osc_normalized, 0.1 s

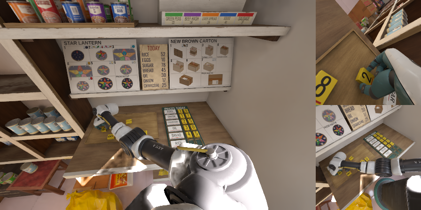R 675 -120 26, 15 -8 -99, 57 82 2, 17, tips 15 24 124, 15 68 125, 7 44 71, -10 40 63, -21 39 56. Base. Head -45 40. Camera 54 -63 660, 54 -54 -65, -71 -71 0

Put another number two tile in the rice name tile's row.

[-0.002, -0.001, 0.039, 0.000, 0.000, 0.000, 0.95, 0.000, 0.000, 0.000, 0.000, 0.000, 0.000, 0.000, 0.000, 0.000, 0.000, 0.000, 0.000, 0.000, 0.000, 0.000, 0.000, 0.000, 0.000, 0.000, 0.000]
